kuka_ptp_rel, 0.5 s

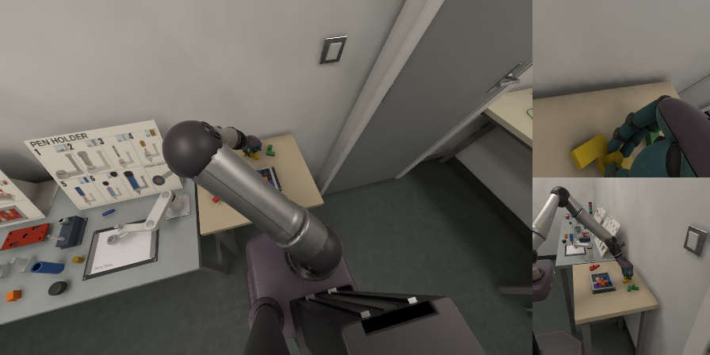R joints -52 52 -41 99 -9 27 82, 574 92 31, 0 0 -100, 67 -74 0, 13, tips 15 33 124, 23 60 126, 6 61 125, -10 40 66, -21 39 59. Torso joints 643. Camera 9 140 714, 51 -11 -85, -22 -98 0

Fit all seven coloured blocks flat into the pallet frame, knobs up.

PTP_REL {A1 -0.05, A2 0.20, A3 0.02, A4 0.03, A5 0.06, A6 -0.15, A7 0.12}
GRIP(7.1)
SET_thumb({thumb_x 0.0, thumb_y 1.2, thumb_z -0.2})
SET_index({index_x 0.3, index_y -3.8, index_z -0.3})
SET_middle({middle_x 0.0, middle_y -5.6, middle_z 0.5})
